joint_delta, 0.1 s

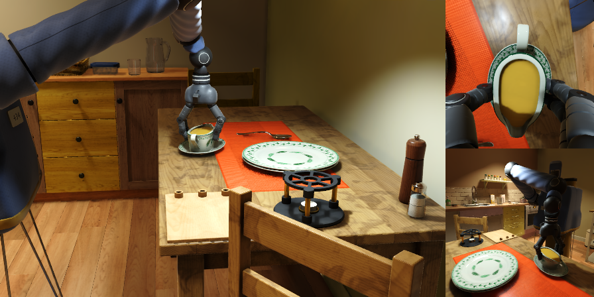R joints 117 -14 -111 83 -66 29 33, 664 344 808, 0 0 -100, -91 41 0, 76, tips 0 -52 176, 15 46 178, -15 47 178. Torso joints 454. Base. Camera 430 -1298 1254, 18 94 -29, 98 -18 1

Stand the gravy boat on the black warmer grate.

R503500501501499500500485t500523497i500481497m500480497 B500500500
